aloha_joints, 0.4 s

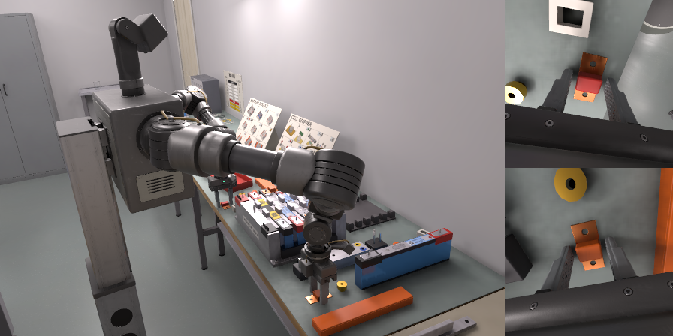R joints 84 57 -124 115 -55 -19 -32, 374 -393 1, 0 0 -100, -10 -99 0, 44. L joints 84 40 -124 117 -57 -21 -114, 389 285 2, 0 0 -100, -99 11 0, 44. Torso joints 839. Base. Camera -150 -1124 726, 41 84 -36, 88 -46 -8
[1.458, 0.700, -2.160, 2.048, -1.002, -0.369, -1.983, 0.40, 1.462, 1.003, -2.172, 2.008, -0.951, -0.327, -0.552, 0.40, 0.839, 0.000, 0.000, 0.000]

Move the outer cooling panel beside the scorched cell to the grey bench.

[1.614, 0.716, -2.146, 2.189, -1.094, -0.281, -1.825, 0.40, 1.616, 1.053, -2.136, 2.139, -1.107, -0.253, -0.428, 0.40, 0.840, 0.000, 0.000, 0.000]
